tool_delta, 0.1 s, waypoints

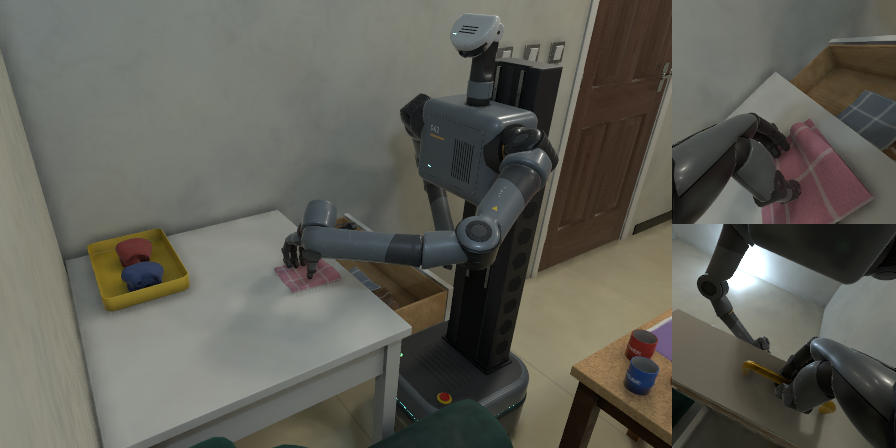R 202 782 1286, -67 18 -72, -17 -98 -9, 0, tips 17 45 121, 24 54 124, 6 47 123, -13 47 120. L -78 679 1077, -5 100 -1, 48 1 -88, 44, tips 16 -17 124, 26 -77 125, 6 -77 125, -15 -77 121. Base. Camera 1477, 0 46 89, 100 0 0

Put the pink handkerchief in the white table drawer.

R501502499501500500500t504525487i499484492m500495496r500498499 L505563501501499502499t500502501i500501500m500500500r500500500 B500500500
